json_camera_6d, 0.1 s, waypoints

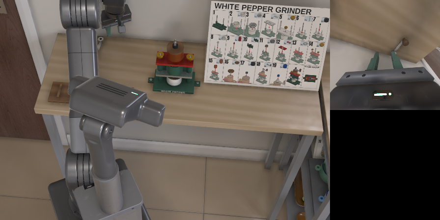R -189 -295 1794, -11 39 91, -92 31 -25, 36. Base. Camera 1372, 1 -59 -80
{"arm": {"position": [-0.189, -0.295, 1.794], "rotation": [0.383, 0.864, -0.327, -0.917, 0.313, -0.247], "gripper": 0.036}, "base": [0.000, 0.000, 0.000]}

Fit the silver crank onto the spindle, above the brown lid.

{"arm": {"position": [-0.244, -0.298, 1.854], "rotation": [0.429, 0.858, -0.282, -0.893, 0.356, -0.275], "gripper": 0.036}, "base": [0.000, -0.001, 0.000]}
